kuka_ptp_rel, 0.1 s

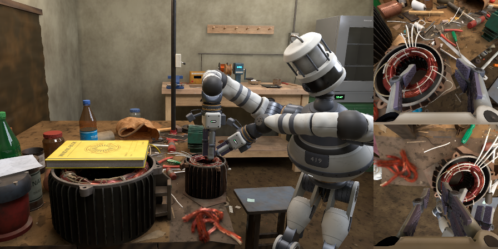R joints 158 39 57 87 121 89 81, 466 -239 183, 0 0 -100, -67 -74 0, 26. L joints 131 -8 81 91 -100 -31 -148, 356 -291 139, 13 -77 -62, -99 -17 0, 85. Torso joints 351. Camera 1278 365 532, -73 -64 -24, -66 75 1

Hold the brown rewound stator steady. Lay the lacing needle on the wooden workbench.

R: PTP_REL {A1 -0.22, A2 0.11, A3 -0.12, A4 0.20, A5 -0.12, A6 -0.23, A7 0.03}
L: PTP_REL {A1 -1.10, A2 -1.03, A3 -0.46, A4 -1.24, A5 -0.92, A6 0.33, A7 -0.03}
SET_torso({t1 1.1})
